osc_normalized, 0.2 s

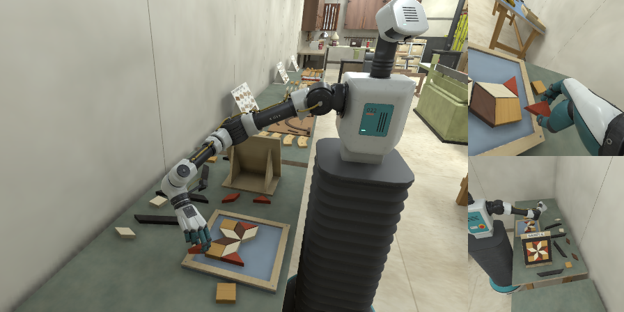R 375 -513 89, 16 17 -97, 63 74 24, 29, tips 15 25 124, 24 68 125, 6 68 125, -10 43 56, -22 42 51. Base. Camera 1023 -255 745, -88 -21 -43, -23 97 1

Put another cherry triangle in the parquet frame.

[-0.097, 0.001, -0.008, 0.037, -0.027, 0.215, 0.71, 0.000, 0.000, 0.000, 0.000, 0.000, 0.000, 0.000, 0.000, 0.000, 0.000, 0.000, 0.000, 0.000, 0.000, 0.000, 0.000, 0.000, 0.000]
